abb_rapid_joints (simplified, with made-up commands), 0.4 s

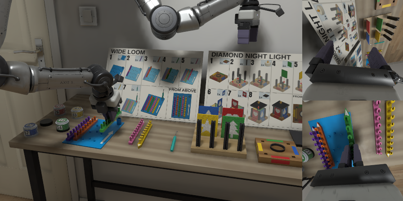R joints -17 20 -56 105 10 -61 142, 115 0 882, -1 38 -92, 100 3 1, 10. L joints 34 -13 25 90 -21 -114 140, 556 277 1130, 4 -8 -100, -27 -96 6, 94. Torso joints 706. Base. Camera 552 -832 1300, -30 88 -36, 95 32 -1
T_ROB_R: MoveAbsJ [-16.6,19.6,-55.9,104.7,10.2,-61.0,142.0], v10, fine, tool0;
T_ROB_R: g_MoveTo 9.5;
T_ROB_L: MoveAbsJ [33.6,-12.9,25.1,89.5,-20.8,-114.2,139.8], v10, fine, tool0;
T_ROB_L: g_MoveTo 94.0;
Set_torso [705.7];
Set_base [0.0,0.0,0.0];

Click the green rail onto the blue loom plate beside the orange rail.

T_ROB_R: MoveAbsJ [-25.4,22.0,-57.3,105.8,2.0,-55.0,145.4], v200, fine, tool0;
T_ROB_R: g_MoveTo 0.0;
T_ROB_L: MoveAbsJ [33.7,-12.9,25.0,89.5,-20.8,-114.2,139.8], v10, fine, tool0;
Set_torso [704.8];
